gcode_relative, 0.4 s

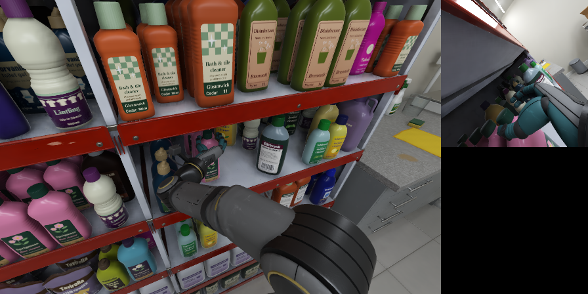R 511 105 1249, 100 3 3, 3 -100 -1, 45, tips 13 10 105, 20 68 106, 6 68 106. Base. Head -9 37. Camera 26 146 1573, 79 -13 -60, -16 -99 0

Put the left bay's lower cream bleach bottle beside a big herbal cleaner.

G91 G1 X-65.8 Y-16.8 Z30.2 A-0.6 B1.2 C0.0 S45.3
